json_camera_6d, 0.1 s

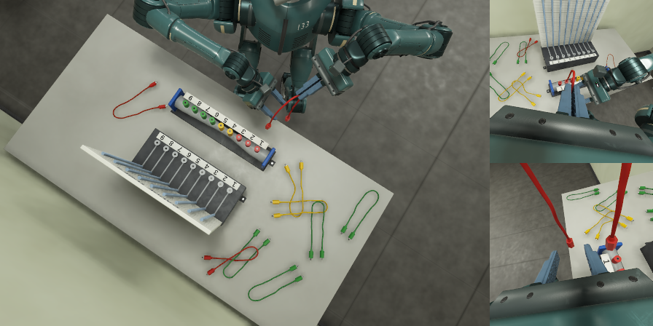R 108 -176 988, 64 49 59, -54 84 -12, 48. L 155 -187 814, -67 43 61, -46 -88 11, 4. Base. Camera 1187, 0 -13 -99
{"right": {"position": [0.108, -0.176, 0.988], "rotation": [0.552, 0.240, -0.799, -0.536, 0.836, -0.119], "gripper": 0.048}, "left": {"position": [0.155, -0.187, 0.814], "rotation": [-0.585, 0.209, -0.784, -0.463, -0.880, 0.111], "gripper": 0.004}, "base": [0.000, 0.000, 0.000]}

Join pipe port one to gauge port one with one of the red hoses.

{"right": {"position": [0.120, -0.170, 0.998], "rotation": [0.558, 0.234, -0.797, -0.524, 0.843, -0.120], "gripper": 0.048}, "left": {"position": [0.155, -0.188, 0.814], "rotation": [-0.585, 0.209, -0.784, -0.463, -0.880, 0.111], "gripper": 0.000}, "base": [0.000, 0.000, 0.000]}
